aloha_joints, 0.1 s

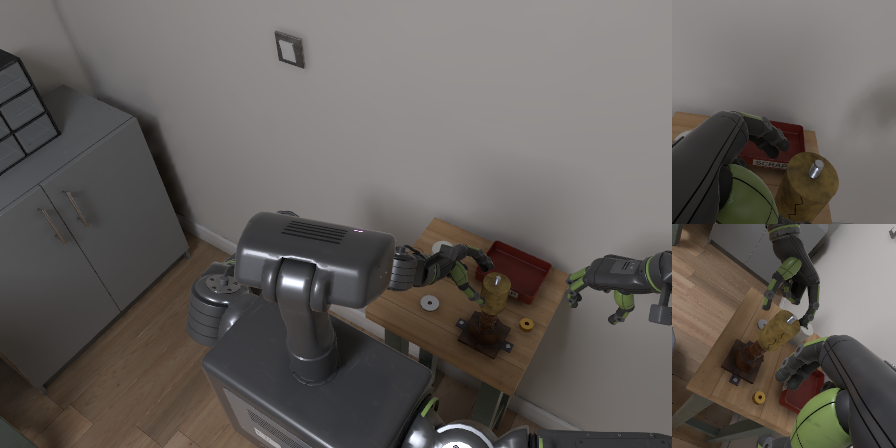R joints 120 64 -116 91 135 -74 -65, 453 -290 268, 1 0 -100, 8 100 0, 52, tips 15 13 124, 24 80 125, 6 81 125, -10 40 66, -22 39 60. L joints 62 22 -75 123 17 -79 125, 453 -84 198, 21 -72 -66, -96 -29 1, 72, tips 15 -3 124, 23 -90 125, 7 -90 125, -10 -40 66, -22 -39 60. Torso joints 444. Base. Camera -241 -273 1146, 52 42 -74, 57 -82 -7
[1.075, 0.387, -1.315, 2.140, 0.299, -1.384, 2.185, 0.75, 0.015, -0.003, 0.124, 0.023, -0.090, 0.125, 0.007, -0.090, 0.125, -0.010, -0.040, 0.066, -0.022, -0.039, 0.060, 2.096, 1.116, -2.019, 1.590, 2.365, -1.284, -1.143, 0.54, 0.015, 0.013, 0.124, 0.024, 0.080, 0.125, 0.006, 0.081, 0.125, -0.010, 0.040, 0.066, -0.022, 0.039, 0.060, 0.444, 0.000, 0.000, 0.000]

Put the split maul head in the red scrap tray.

[1.069, 0.336, -1.333, 2.080, 0.271, -1.370, 2.188, 0.75, 0.015, -0.003, 0.124, 0.023, -0.089, 0.125, 0.006, -0.090, 0.125, -0.010, -0.040, 0.066, -0.022, -0.039, 0.060, 2.098, 1.116, -2.019, 1.591, 2.365, -1.285, -1.141, 0.54, 0.015, 0.014, 0.124, 0.024, 0.081, 0.125, 0.006, 0.081, 0.125, -0.010, 0.040, 0.066, -0.021, 0.039, 0.060, 0.443, 0.000, 0.000, 0.000]
